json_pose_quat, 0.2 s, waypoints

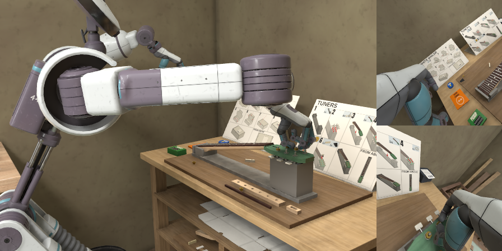R 761 -201 170, 0 0 -100, 60 -80 0, 0, tips 24 44 133, 27 72 136, 9 55 80. L 561 517 351, 0 0 -100, -100 0 0, 42, tips 22 -16 147, 21 -101 148, 9 -55 93. Base. Camera -18 -1274 566, 33 92 -23, 94 -35 -4
{"right": {"position": [0.761, -0.201, 0.170], "rotation": [0.001, -0.948, -0.319, 0.000], "gripper": 0.000, "thumb": [0.024, 0.044, 0.133], "index": [0.027, 0.072, 0.136], "middle": [0.009, 0.055, 0.080]}, "left": {"position": [0.561, 0.517, 0.351], "rotation": [0.001, -0.708, 0.707, -0.002], "gripper": 0.042, "thumb": [0.022, -0.016, 0.147], "index": [0.021, -0.101, 0.148], "middle": [0.009, -0.055, 0.093]}, "base": [0.000, 0.000, 0.000]}

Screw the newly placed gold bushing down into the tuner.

{"right": {"position": [0.761, -0.200, 0.170], "rotation": [-0.001, -0.945, -0.327, 0.004], "gripper": 0.002, "thumb": [0.025, 0.042, 0.133], "index": [0.027, 0.074, 0.136]}, "left": {"position": [0.562, 0.517, 0.351], "rotation": [0.002, -0.706, 0.708, -0.003], "gripper": 0.041, "thumb": [0.021, -0.017, 0.146], "middle": [0.009, -0.055, 0.092]}, "base": [0.000, 0.000, 0.001]}
